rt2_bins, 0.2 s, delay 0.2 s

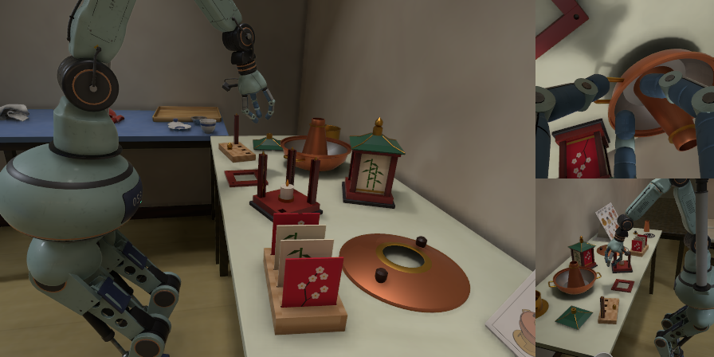R 402 242 194, 30 16 -94, 73 59 34, 30, tips 0 -23 147, 20 11 146, -20 12 147. Base. Camera 336 -851 411, 9 92 -37, 100 -7 5

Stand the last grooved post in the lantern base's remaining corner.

0 117 164 129 129 138 124 202 128 128 128 128 128 128 128 128 128 128 128 128
